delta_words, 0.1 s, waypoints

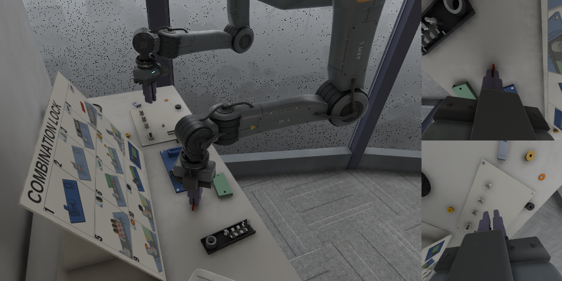R -212 505 931, -1 100 0, 50 0 87, 11. L -32 574 513, 0 100 0, -97 0 25, 4. Base. Camera 595, 1 60 80, 100 -2 0

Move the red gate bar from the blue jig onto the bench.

R right 0 tipaway 0 L down 1 tipaway 0 open 9 B500500500
